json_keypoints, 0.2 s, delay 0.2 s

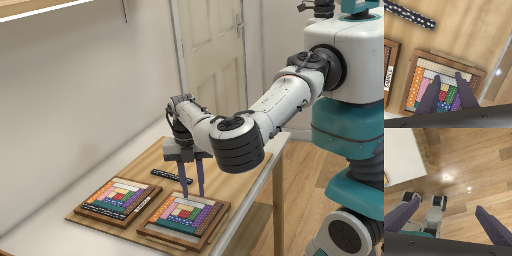R 316 -197 252, 0 0 -100, 0 -100 0, 128. L 251 459 62, 0 0 -100, -62 -79 0, 34. Camera -473 916 669, 75 -50 -43, -59 -80 -11
{"right": {"points": [315.9, -196.6, 371.8, 315.7, -122.8, 251.7, 315.7, -270.8, 251.9]}, "left": {"points": [250.7, 458.7, 182.4, 234.2, 438.2, 62.3, 267.2, 480.3, 62.5]}}

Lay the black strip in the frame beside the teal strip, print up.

{"right": {"points": [315.8, -196.9, 371.4, 315.5, -123.1, 251.3, 315.5, -271.1, 251.4]}, "left": {"points": [353.9, 440.4, 182.8, 351.5, 414.0, 62.7, 356.6, 467.3, 62.8]}}
